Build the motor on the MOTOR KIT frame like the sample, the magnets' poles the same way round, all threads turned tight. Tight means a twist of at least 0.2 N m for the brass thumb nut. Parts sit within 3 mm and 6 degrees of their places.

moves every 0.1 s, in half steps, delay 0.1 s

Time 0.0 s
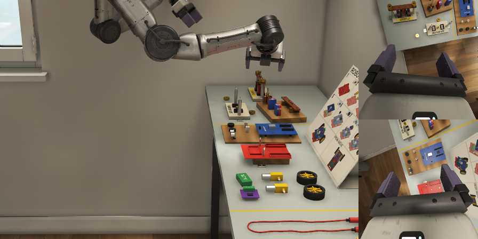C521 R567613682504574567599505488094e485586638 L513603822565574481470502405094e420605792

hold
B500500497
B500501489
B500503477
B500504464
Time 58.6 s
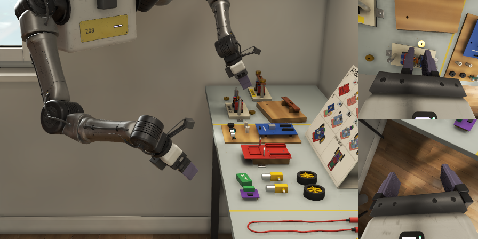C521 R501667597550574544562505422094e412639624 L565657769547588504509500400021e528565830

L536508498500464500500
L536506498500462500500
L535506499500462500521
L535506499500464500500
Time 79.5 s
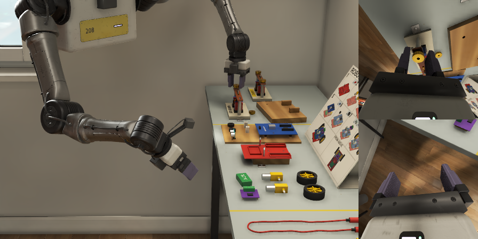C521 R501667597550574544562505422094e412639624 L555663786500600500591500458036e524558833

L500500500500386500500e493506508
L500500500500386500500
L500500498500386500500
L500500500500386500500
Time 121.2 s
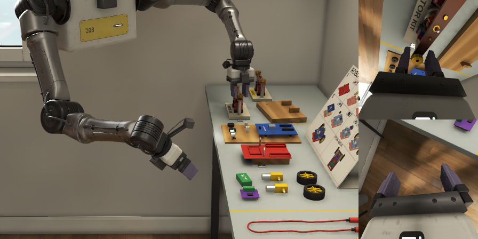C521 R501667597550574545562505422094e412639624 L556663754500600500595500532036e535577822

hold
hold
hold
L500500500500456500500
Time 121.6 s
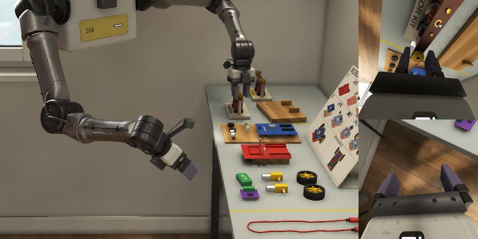C521 R501667597550574544562505422094e412639624 L556663752500600500595500532036e535578821

L500500500500412500500e503494497
L500500500500392500500
L502498500500392500500
L500502500500392500500
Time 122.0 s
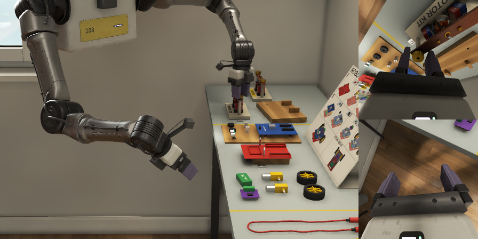C521 R501667597550574545562505422094e412639624 L556663752500600499567500574036e536577821

L500502500500390500500
L500500500500390500500
L500500500500390500500
L500500500500392500500
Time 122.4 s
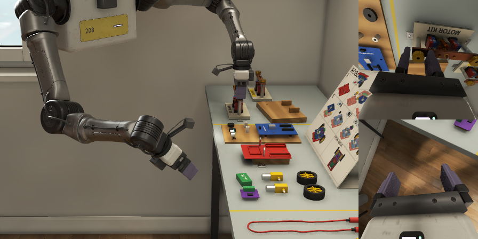C521 R501667597550574545562505422094e412639624 L556663752500600500504500600036e536578821

L498500500500390500500
L500500500500390500500
L500502500500390500500
L500502500500392500500
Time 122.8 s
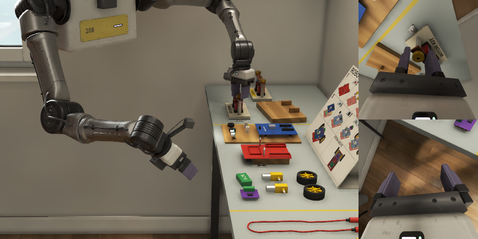C521 R501667597550574544562505422094e412639624 L556663752500600500424500565036e535578821

L500500500500398500500
L500500500500436500500
L500500500500476500500
hold
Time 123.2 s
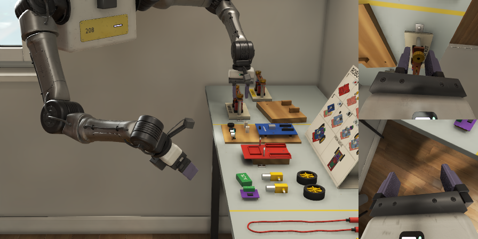C521 R501667597550574545562505422094e412639624 L556663752500600500400500504036e535579821

L500500500500500500464
hold
hold
hold
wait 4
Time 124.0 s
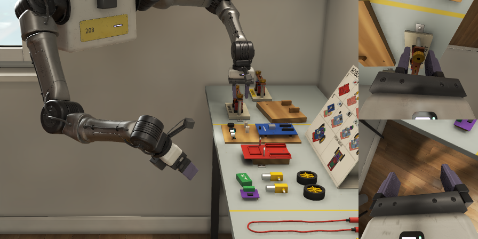C521 R501667597550574545562505422094e412639624 L556663752500600500400500502036e535579821

hold
hold
hold
hold
L500500500500544500500
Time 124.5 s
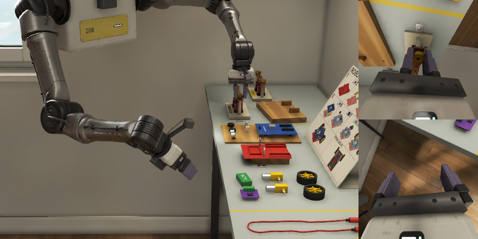C521 R501667597550574545562505422094e412639624 L556663752500600500400500502024e535579821

L500500500500586500500
L500500500500606500500
L500500500500606500500
L500500500500606500500
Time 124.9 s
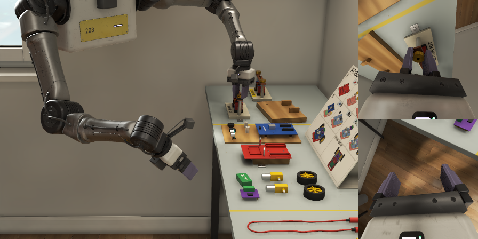C521 R501667597550574545562505422094e412639624 L556663752500600500419500558024e535579821

L500500500500608500500
L500500500500608500500
L500500500500606500500
L500500500500606500500
